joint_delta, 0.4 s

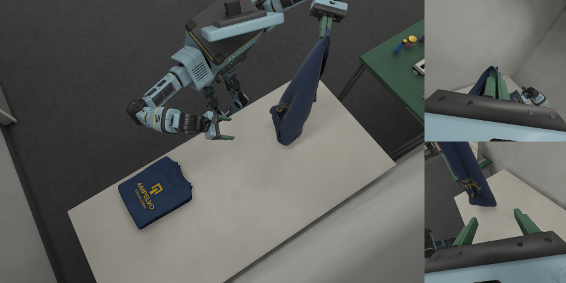R joints -38 92 86 113 127 -66 -27, 430 -339 444, 46 67 -58, 83 -56 0, 80. L joints 158 24 -84 65 -56 49 12, 510 15 813, 56 -81 -18, -79 -59 18, 3. Torso joints 464. Base. Camera 804 -687 1623, -30 20 -93, 66 75 -5

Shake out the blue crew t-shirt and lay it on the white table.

R500500500499500499501500 L499501501503499495500497
